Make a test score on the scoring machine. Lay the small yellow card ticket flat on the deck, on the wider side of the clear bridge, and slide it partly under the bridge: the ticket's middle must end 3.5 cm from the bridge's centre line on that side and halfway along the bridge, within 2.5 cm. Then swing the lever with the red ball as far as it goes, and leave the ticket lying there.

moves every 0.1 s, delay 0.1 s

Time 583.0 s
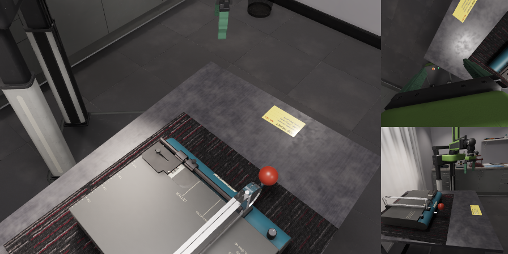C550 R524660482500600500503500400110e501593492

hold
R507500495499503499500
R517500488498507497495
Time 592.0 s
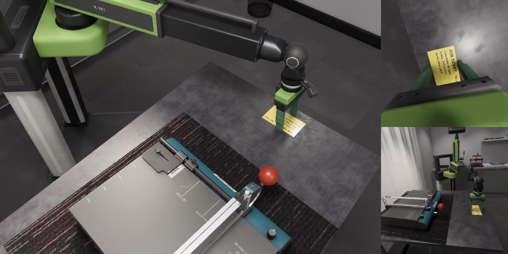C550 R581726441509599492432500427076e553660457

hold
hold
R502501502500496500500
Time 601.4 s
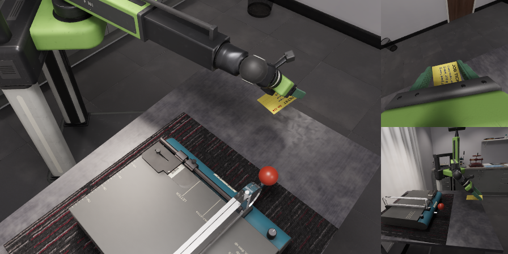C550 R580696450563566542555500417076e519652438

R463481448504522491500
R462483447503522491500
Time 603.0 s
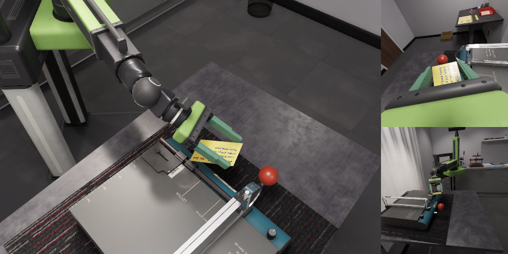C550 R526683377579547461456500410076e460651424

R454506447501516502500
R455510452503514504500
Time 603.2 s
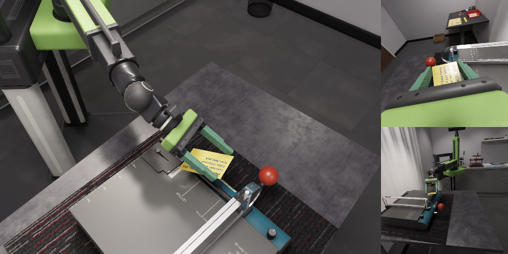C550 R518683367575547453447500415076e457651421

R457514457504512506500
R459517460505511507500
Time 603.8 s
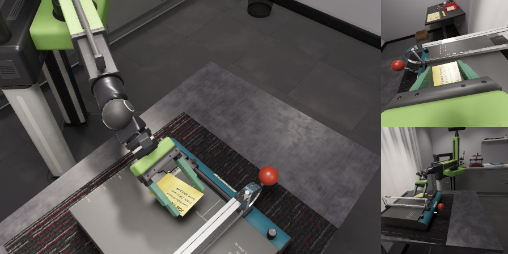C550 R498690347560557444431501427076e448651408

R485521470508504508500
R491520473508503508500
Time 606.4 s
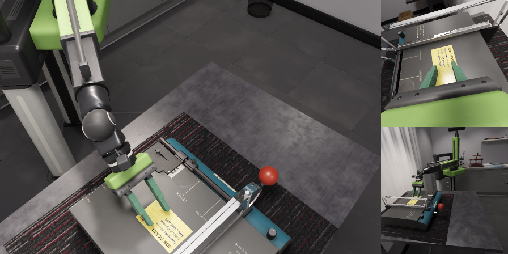C550 R480701344547573450427500431043e441651401

R516501483
R519501480
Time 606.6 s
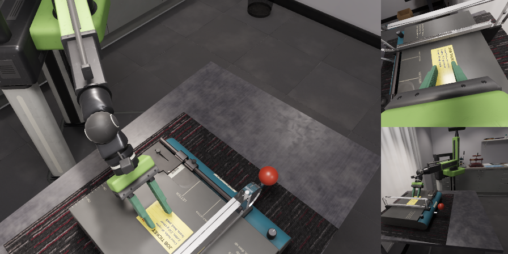C550 R481701343546574451427500431043e443651399

R521501479
R522501478
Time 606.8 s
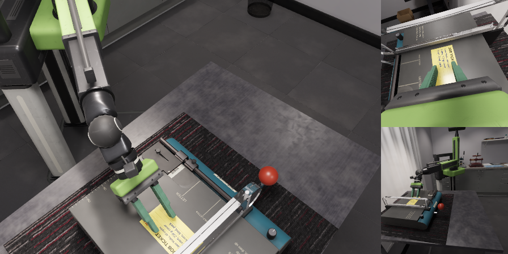C550 R484701340546574451427500431043e445651396

R521501479
R519501481
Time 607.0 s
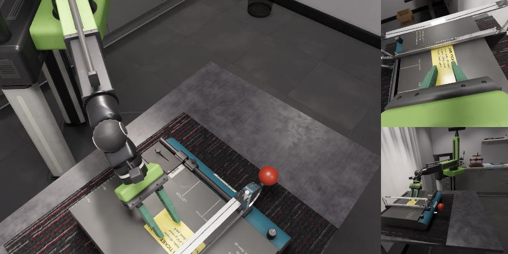C550 R487701336546574451427500431043e448651392

R516501484
R511501489
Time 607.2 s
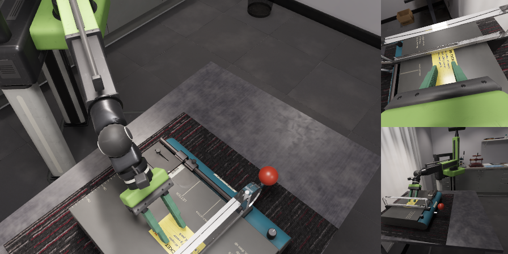C550 R490701333546574451427500431043e451651389

hold
hold
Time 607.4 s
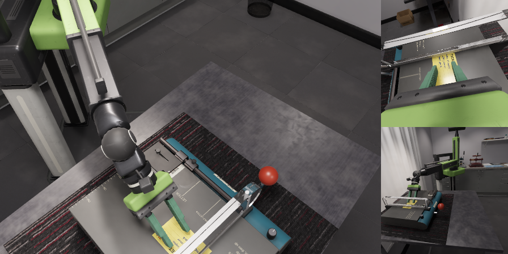C550 R492701331546574451427500431043e453651387

hold
hold
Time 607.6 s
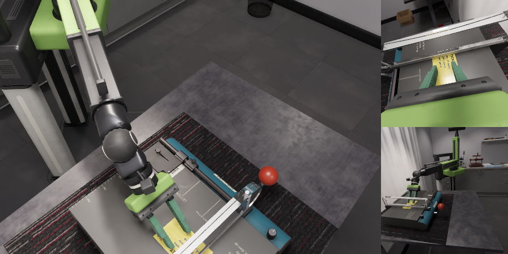C550 R493701331546574451427500431043e453651386

R502494501497500497500
R505486505493500493500
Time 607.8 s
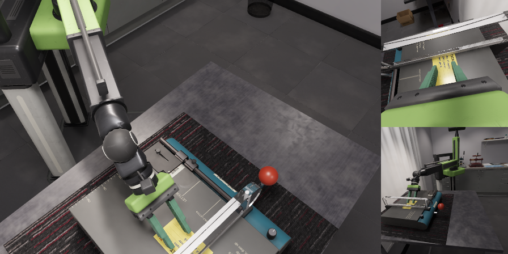C550 R493701330546574451427500431043e453651386

R514477514490501490500
R523472523489502489500
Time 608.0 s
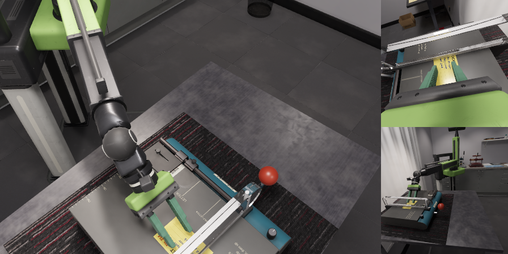C550 R494699331549570448427500431043e453652388

R534473531489503490500
R540476536490503492504
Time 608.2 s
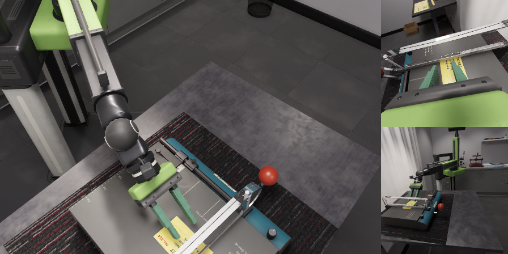C550 R498695335552564444426500432043e453652394

R545482541493503494500
R547489546496504496513
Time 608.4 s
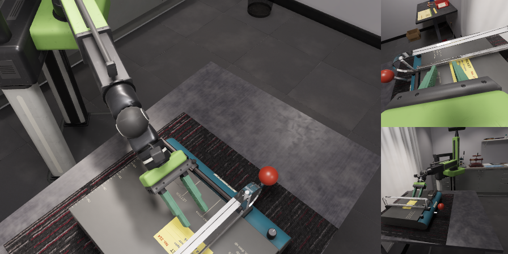C550 R504691341553559439425500434047e457651402

R549496548498504498500
R549499550500504499510
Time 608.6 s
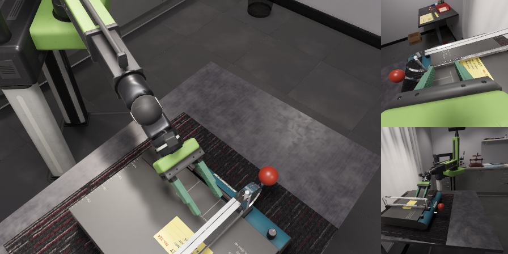C550 R512689348553556437424500436059e463651410

R551501549501504500500
R553502546
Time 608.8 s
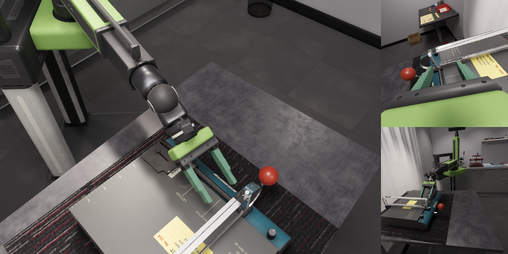C550 R520689356552556436422500437069e470651419

R556502540
R558502533500501501503
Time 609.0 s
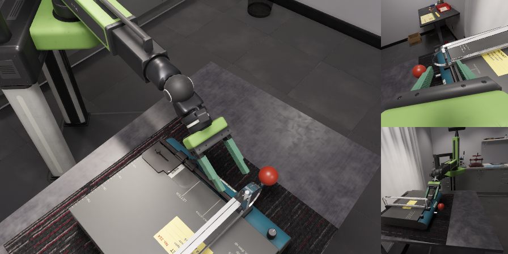C550 R529689364550557435421500439069e478651426

R557502525
R554503519501500501500
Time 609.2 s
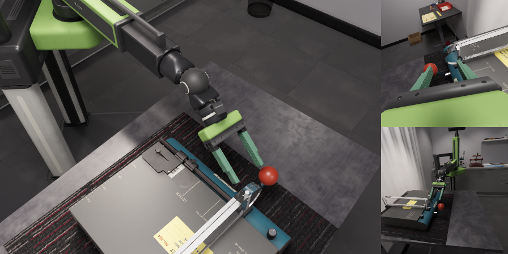C550 R539690369550557435420500439072e487651431

R541512510505500503500
R528522503510500506495
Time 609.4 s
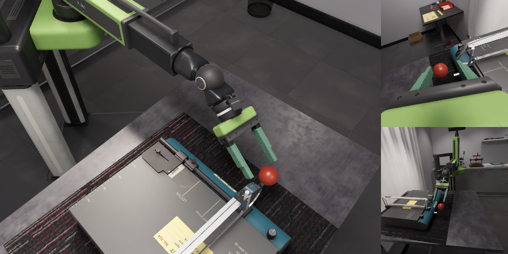C550 R547690372549558435420500440072e495651433

R515528496512500509500
R508528494513499510500
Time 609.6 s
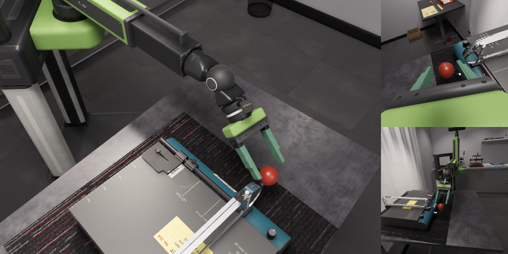C550 R552694372547563438420500440067e502651432

R503524493511499509500
R501518494509499507500
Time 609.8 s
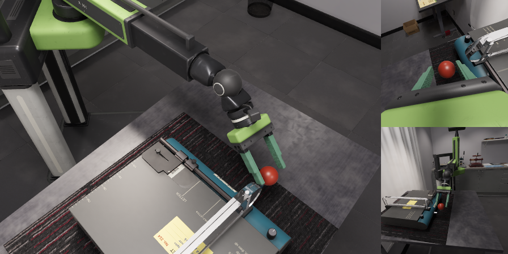C550 R553698371543570443420500440067e506651428

R500511496
hold
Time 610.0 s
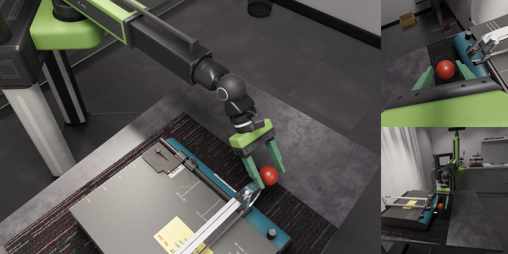C550 R553701370541574447421500439067e508651424

hold
R500501500500500500496
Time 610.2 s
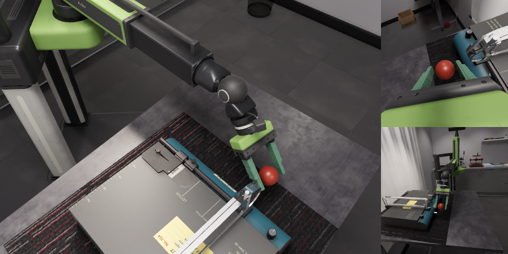C550 R553702369540575448421500439067e509651422

hold
R500501500500500500496
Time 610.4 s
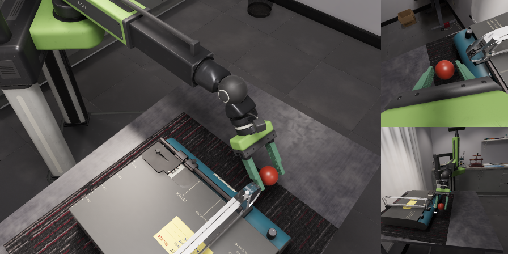C550 R553702369540576448421500439063e509651422

R500500500500500500496
R500500500500500500496
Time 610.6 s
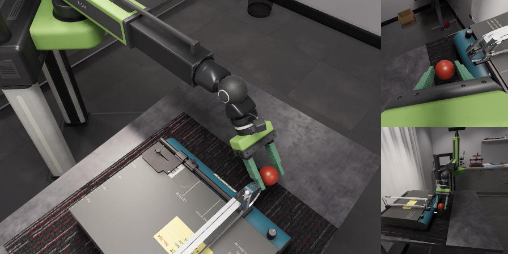C550 R553702369540576448421500439059e509651422

R501500500500500500496
R501500500500500500496
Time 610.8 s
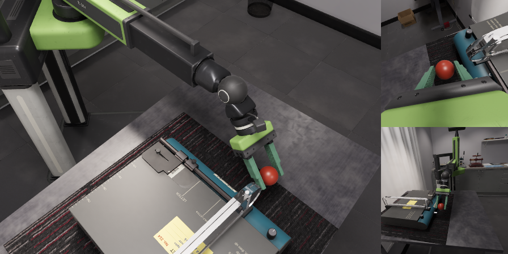C550 R553702369540576448421500439055e509651422

R500500500500500500496
R500500500500500500496
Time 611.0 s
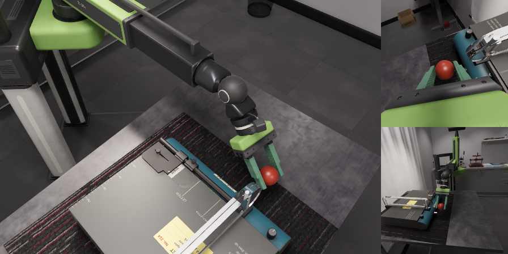C550 R553702369540576448421500439052e509651422

R501500501500500500496
hold
R501500501500500500496
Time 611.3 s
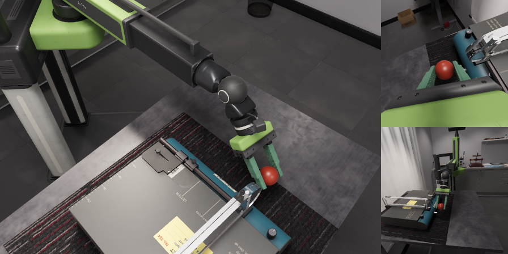C550 R553702369540576448421500439051e509651422

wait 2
R497500505500500500505
R492501510
R486503516502500501500
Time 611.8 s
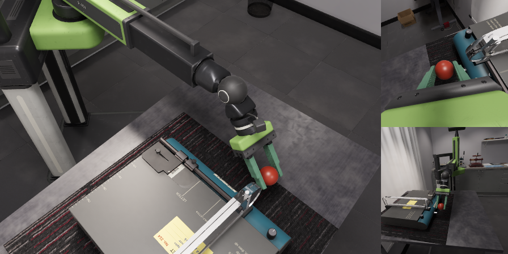C550 R553702369540576448421500439051e509651422

R482507520503500503500
R480511522505500505500
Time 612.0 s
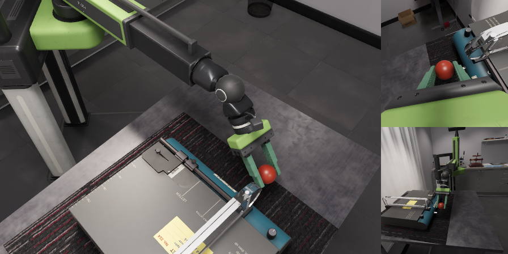C550 R551702371540576449421501439051e507651424

R480516522508500508500
R481520521511500510500
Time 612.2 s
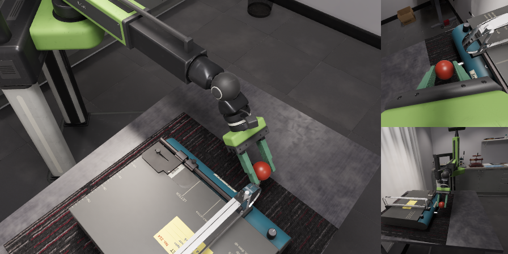C550 R548703374539577450421501439051e504652426

R483523519514500512500
R486524516515500514500
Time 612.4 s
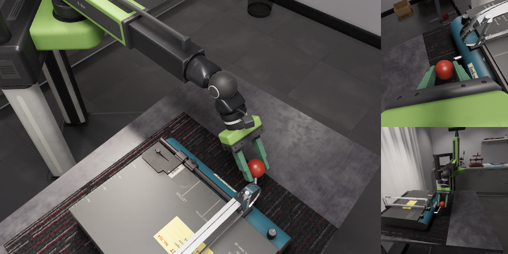C550 R545706378536581455421501439051e503652426

R489523513516500514500
R492519510514500513500
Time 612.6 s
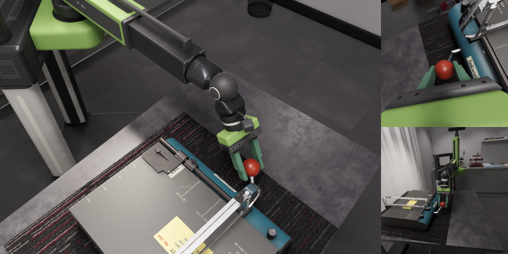C550 R542710381531587462421501439051e504652424

R495514507512500510500
R497510504509500508500
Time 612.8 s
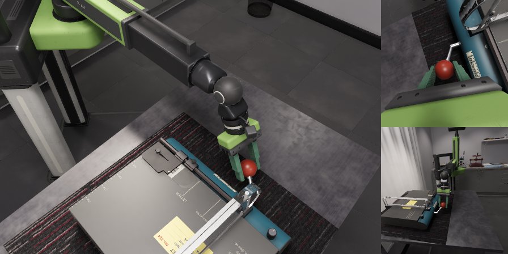C550 R540713382524592470421501439051e507652421

R498507503506500506500
R499505502504500504500
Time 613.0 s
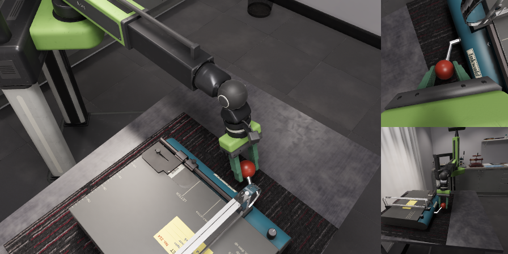C550 R540715383520595475421501439051e509651418

hold
hold
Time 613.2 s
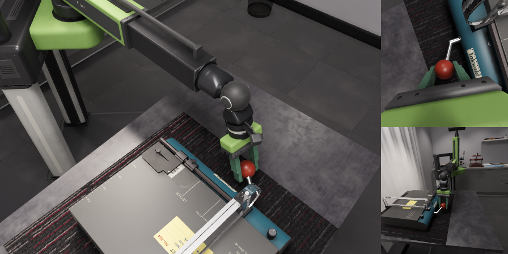C550 R540715383518596477421500439051e511652417

hold
R500502501501500501517
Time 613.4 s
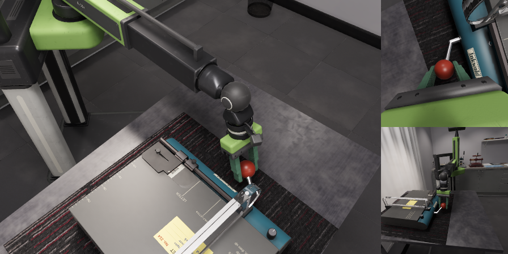C550 R540716383518596477421500439051e511652417

hold
hold
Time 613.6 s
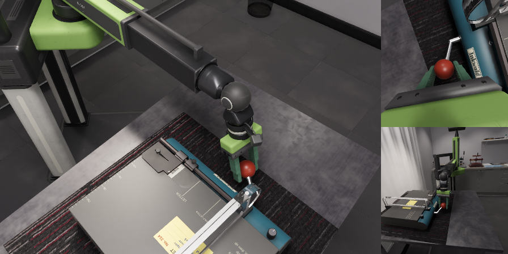C550 R539716384517596478421500439061e511652417

hold
R500499500
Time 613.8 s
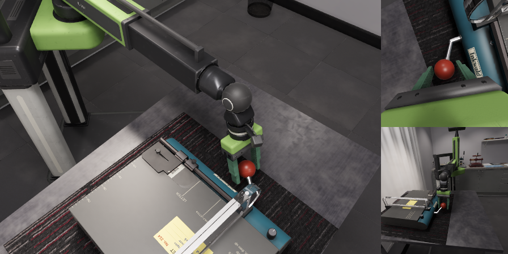C550 R540716384517596478421500439068e511652417

R500495500496500497500
R500490500490500493506
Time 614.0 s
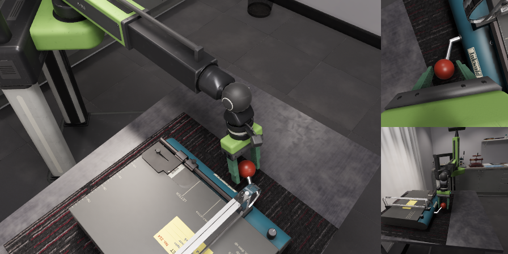C550 R540716384517596478421500439068e511652417

R499484501485500489500
R499479502483500486503
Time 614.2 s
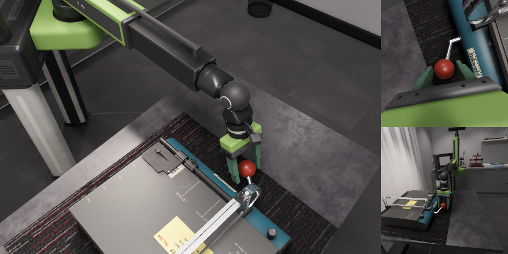C550 R540715384520595475421500439074e509652419

R499475502482500485500
R498471502482500485503
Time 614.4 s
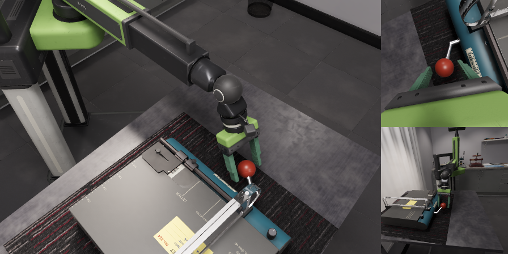C550 R539712384526590466421500439077e505652425

R498468502482500486500
R498465502481500486503
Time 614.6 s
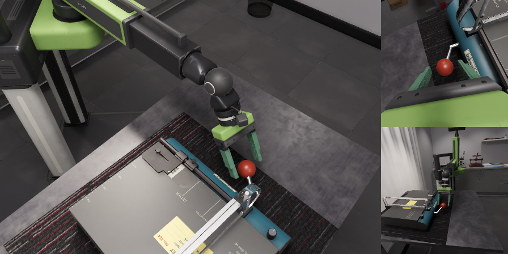C550 R539708384533584457421500439080e500652431

R499462503481500485500
R499461503482500485500
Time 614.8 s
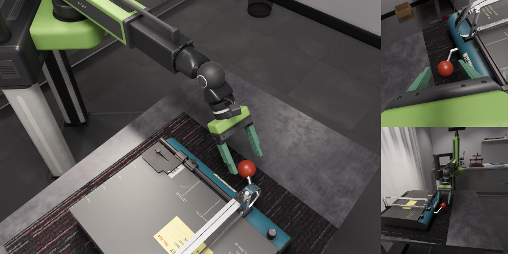C550 R539703384539576449421500439083e495651437

R499464503484500487500
R499468502486500489500
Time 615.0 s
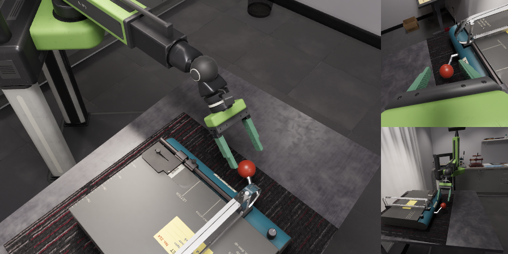C550 R538697385545567441421500439083e491652442

R500478501
R500488501495500496503
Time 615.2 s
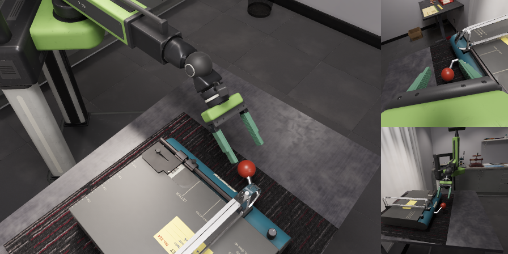C550 R538691385549559436421500439083e488652446

hold
R500498500
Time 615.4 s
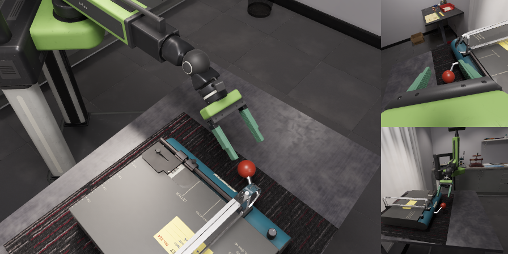C550 R538689386551555434421500439083e486652448

hold
hold
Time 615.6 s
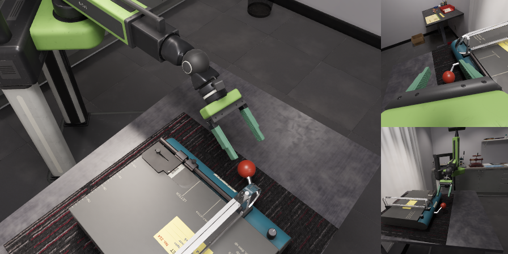C550 R538688386551554434421500439086e486652448

hold
hold
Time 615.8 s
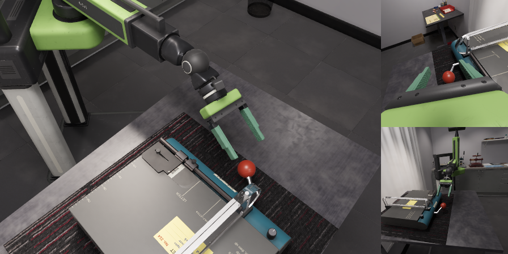C550 R538688386551554433421500439086e486652448

hold
hold
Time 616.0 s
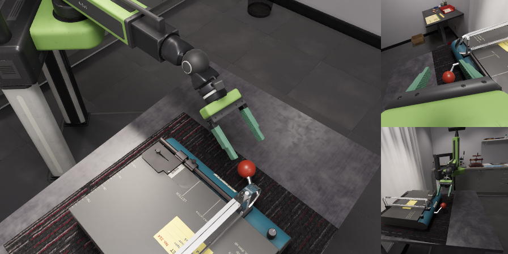C550 R538688386551554433421500439086e486652448

hold
hold
